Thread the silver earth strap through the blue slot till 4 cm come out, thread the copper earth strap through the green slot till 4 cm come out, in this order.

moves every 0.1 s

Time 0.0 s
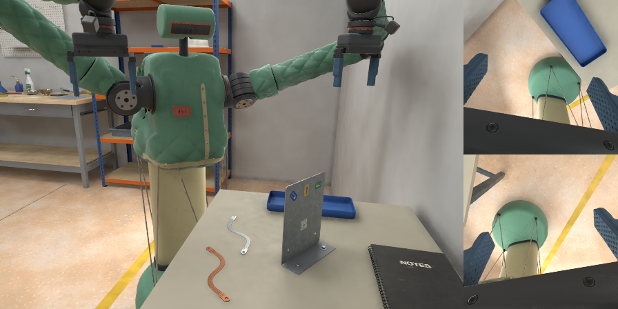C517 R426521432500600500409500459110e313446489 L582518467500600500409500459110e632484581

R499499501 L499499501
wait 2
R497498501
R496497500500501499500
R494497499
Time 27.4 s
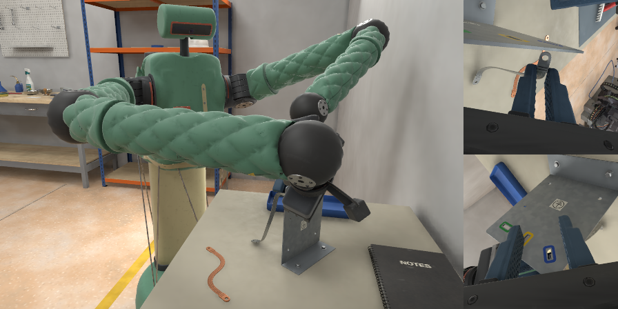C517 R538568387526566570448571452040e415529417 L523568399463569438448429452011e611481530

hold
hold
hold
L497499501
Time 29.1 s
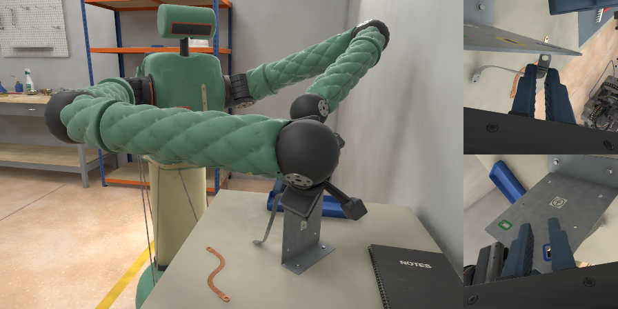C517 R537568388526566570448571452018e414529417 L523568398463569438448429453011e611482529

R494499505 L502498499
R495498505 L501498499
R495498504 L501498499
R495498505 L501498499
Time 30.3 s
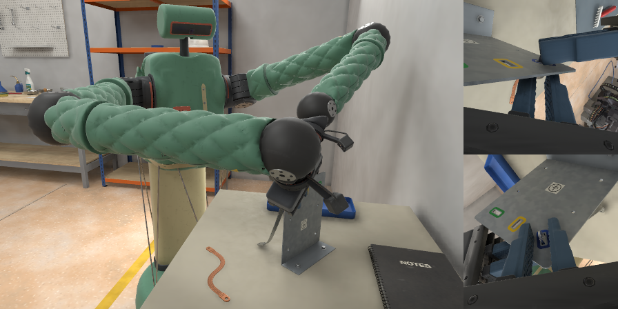C517 R532568392526566570448571452018e406530416 L526567395463569438448429453011e612484529

R499498501500500500482
hold
L499499501
hold
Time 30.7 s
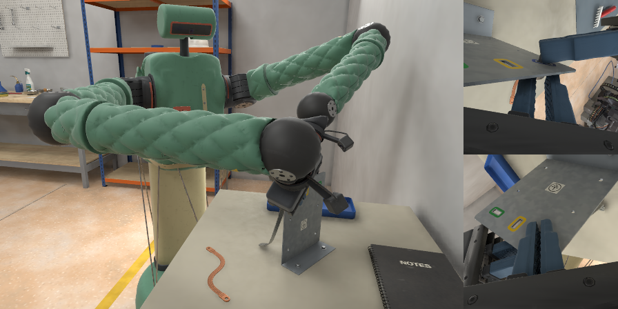C517 R532568392526566570448571452002e406530416 L527567395463569438448429453011e612484529

L499499501500500500504
hold
hold
hold
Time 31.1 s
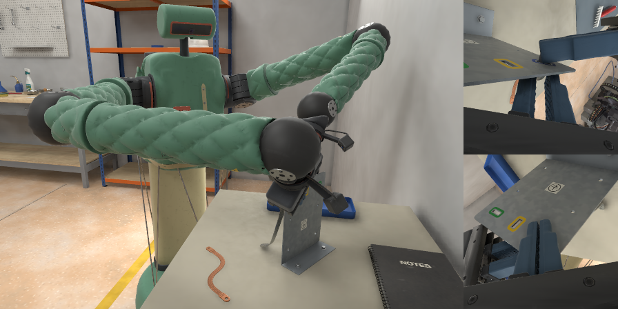C517 R532568392525567570448570452001e406529416 L527567395463569438448429453011e612484529

hold
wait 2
R498498501
hold
R498498501
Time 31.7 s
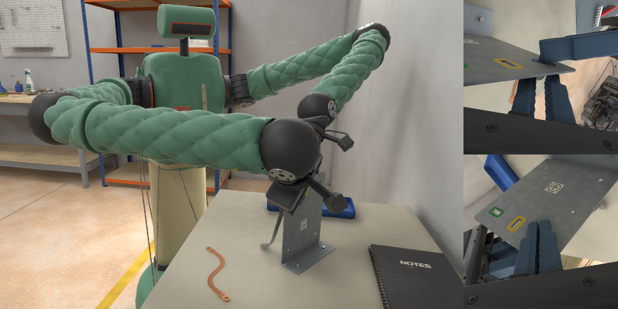C517 R532568392526567570448571452001e406529416 L526567395463569438448429453011e612484529

hold
hold
L499499501500500500517
hold
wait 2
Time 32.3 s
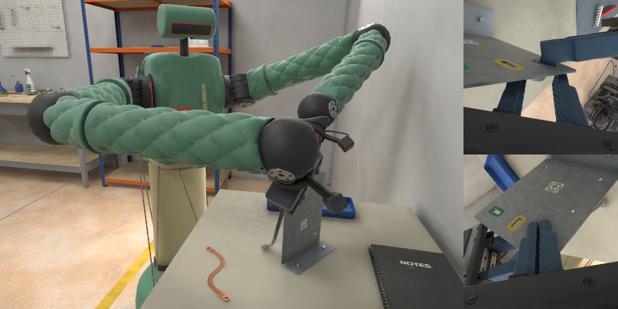C517 R532568392526566570448571452001e406529416 L527568395462569438448429453028e612485529

hold
hold
R500498500 L498498503
R502498497e516502501 L496496508e498501496
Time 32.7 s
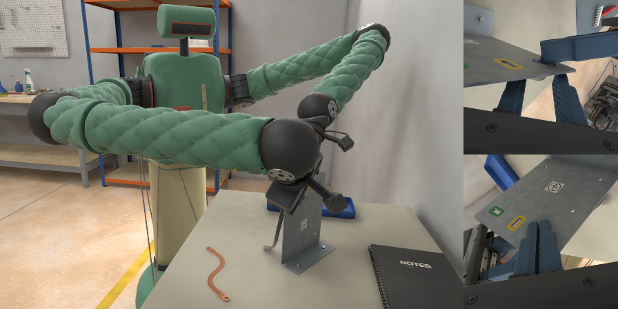C517 R532568392526566570448571452001e406529416 L526567396462569438448429453028e612485529

R505498495e520502502 L495494513e498497499
R506498495e523504502 L493492515e499498500
R506501495e522507502 L493493516e501501501
R505504494e521508502 L493493516e501501501
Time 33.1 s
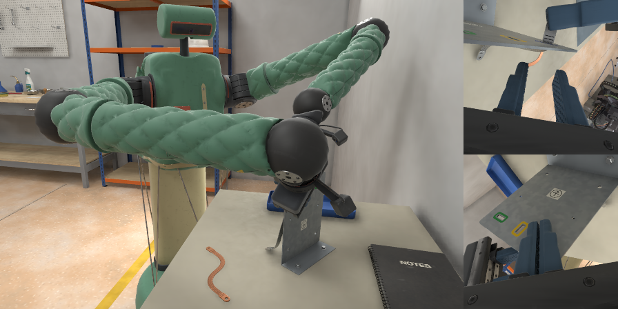C517 R534568390526566570448571452001e410529416 L525565400462569438448429453028e612480532

R504508495e521509502 L493494516e501501501
R504510496 L493494514e501502500
R503510496 L494495511e501503499
R502509496 L497497506e500506496
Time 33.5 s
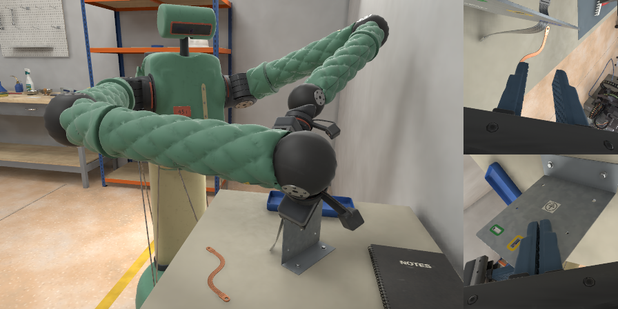C517 R536572387526566570448571452001e414531417 L522563406462569438448429453028e613477535

R501508497 Le500507494
hold
R500500501
hold
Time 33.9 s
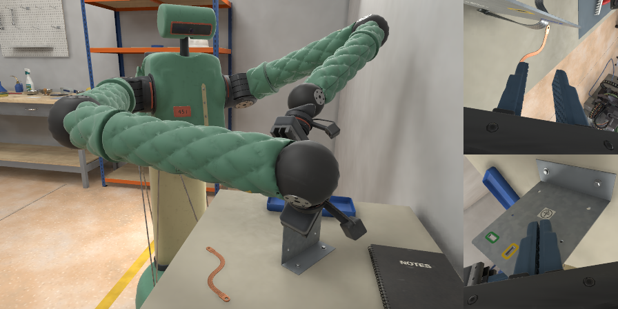C517 R537575386526566570448571452001e415532417 L522563406462569438448429453028e613477536

hold
hold
L498499501
hold
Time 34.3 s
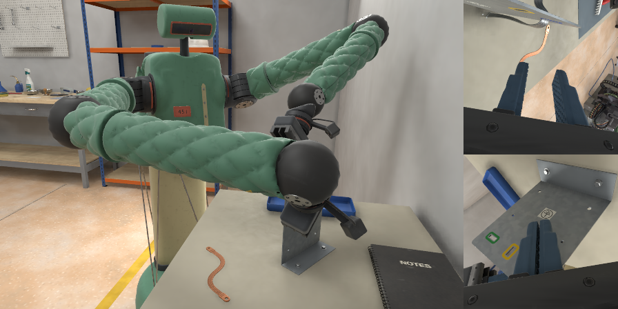C517 R537575386526566570448571452001e415532417 L522563407462569438448429453028e613477536

hold
hold
hold
hold
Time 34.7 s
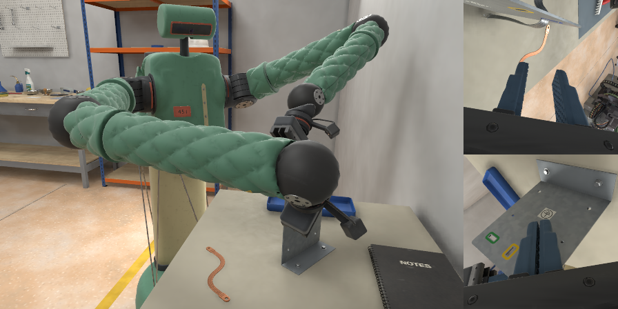C517 R537575386526566570448571452001e415532417 L522563407462569438448429453028e613477536

hold
hold
hold
hold
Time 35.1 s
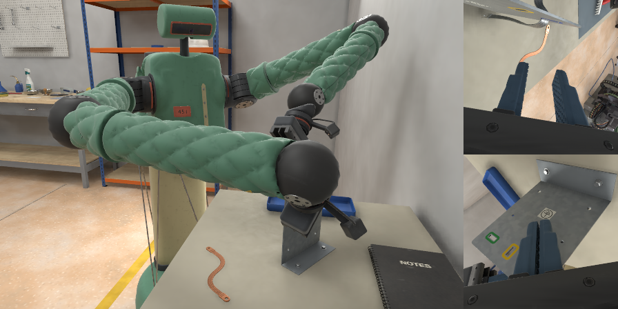C517 R537575386526566570448571452001e415532417 L522563407462569438448429453028e613477536

R499498501500500500539
hold
hold
hold
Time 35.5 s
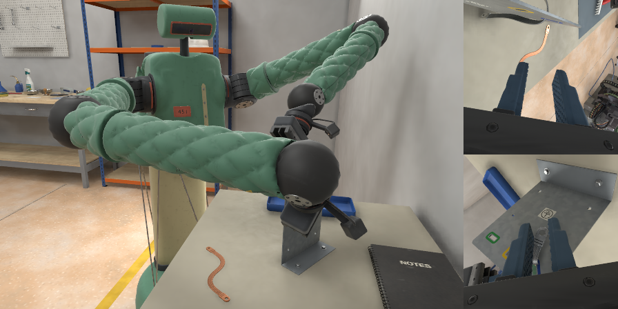C517 R537575386525566570448571452029e415532417 L522563407462569438448429453028e613477536

hold
hold
hold
hold
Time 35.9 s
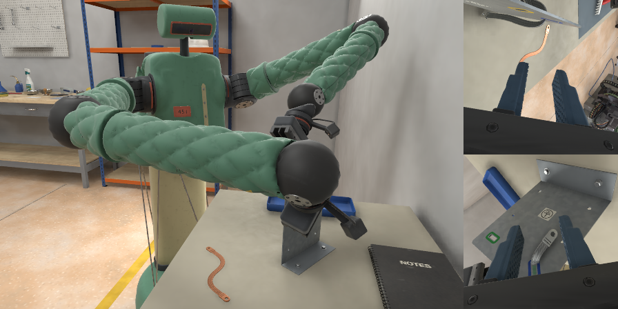C517 R537575386525566570448571452040e415532417 L522563407462569438448429453028e613477536

R500498498
R502497493
R502495489500501499500
R498493487501502498500
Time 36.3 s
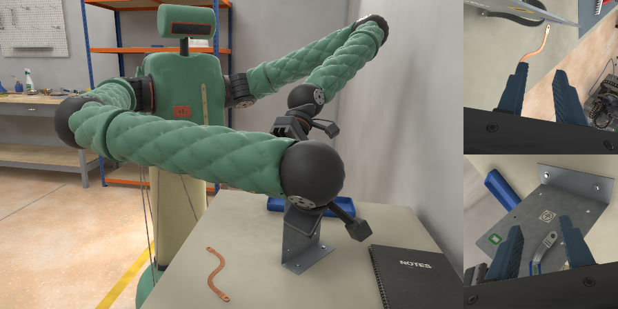C517 R538574383526566570448571453040e418532417 L522563407462569438448429453028e613477536

R490490482502503497500 L494501500501500499504
R481487476503505496500 L486505498503500497500
R471484470503507494500 L477510496507501495512
R465485469504508493500e487505498 L470515493510501493500
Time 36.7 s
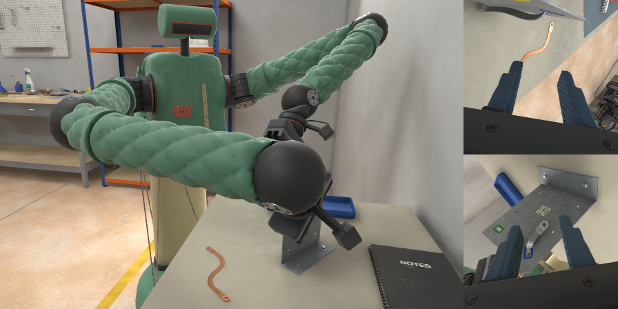C517 R533570375533563571448575458040e414533417 L519565406464572440446432451040e609476530

R461486472505507493500e485504498 L468518489511501491505
R456487475505507494500 L469519484512502491500
R453490479504507494500 L475518479512502491500
R454492481504506495500 L480517475512502492500e464518452
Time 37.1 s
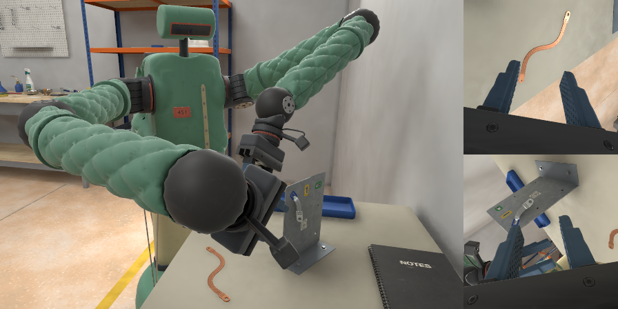C517 R516565363546554570452582468040e399535415 L507573400472584454437448442045e595476514

R453492481504506495500 L483518471512502492500e462522452
R453491481504506494500e480519501 L485517469511502492500e461527453
R452492481504506494500 L486519469512502491500
R453492481505506494500 L486517470512501491500
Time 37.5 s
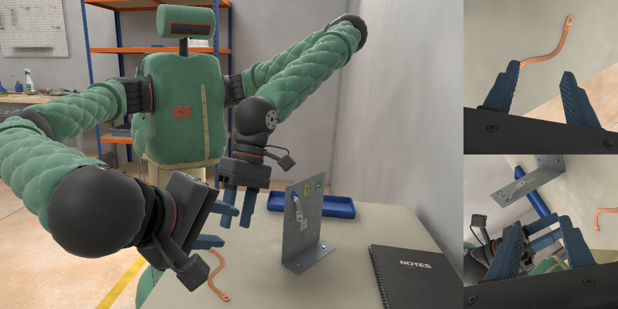C517 R494562354557545568457588478040e383540416 L499582385483595473430469436045e579483496

R456492482504506495500 L487517472511501492500
R460492484504506496500 L488518474510502493500
R469493489503504496500 L490520477510502493500
R478495493502503497500e506514499 L493521480509502493500
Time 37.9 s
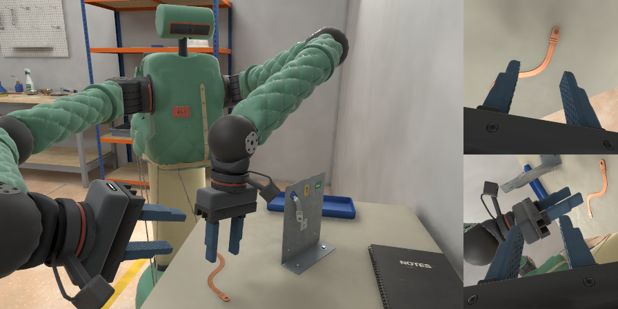C517 R478560347565538566461591486040e372543418 L494589375492599487426485434045e562493483

R488496496e512511499 L494520484508501494500
R495498499 L496516488506501496500
L498509494504501497500
L500502499
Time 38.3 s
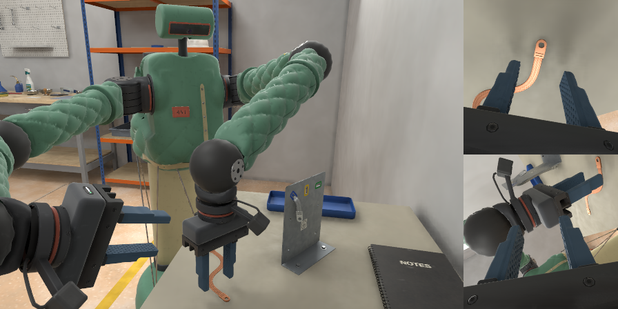C517 R473560344567536565463592488040e371545419 L491598368499600500424499435045e550502475

hold
hold
R500498502
hold
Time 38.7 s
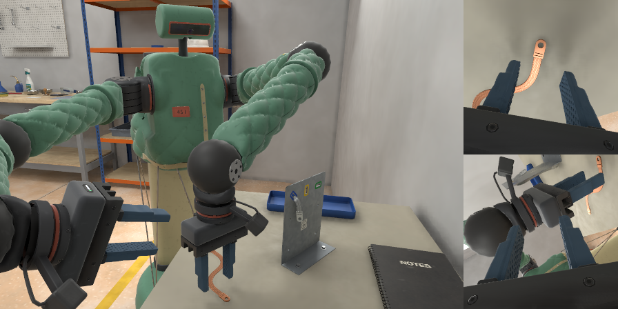C517 R473559345567536565463592488040e371545419 L491598368500600500424500435045e550502475

L501499501
L502499501
L503498501
L503498501
